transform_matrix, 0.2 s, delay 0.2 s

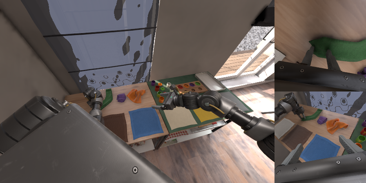R 510 147 1004, 0 79 -62, 100 0 0, 110. L 316 625 748, 0 0 -100, 99 -15 0, 37. Base. Head 34 49. Camera 115 44 1534, 54 37 -75, 56 -83 0
right matrix: 0.002 1.000 0.001 0.510 0.616 -0.002 0.788 0.147 0.788 -0.001 -0.616 1.004; gripper: 0.110
left matrix: 0.149 0.989 0.003 0.316 0.989 -0.149 -0.004 0.625 -0.003 0.004 -1.000 0.748; gripper: 0.037
base: 0.000 0.000 0.000
head: 0.599 0.851

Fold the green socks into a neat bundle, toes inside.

left matrix: 0.147 0.989 0.001 0.316 0.989 -0.147 -0.002 0.625 -0.002 0.002 -1.000 0.740
head: 0.597 0.851
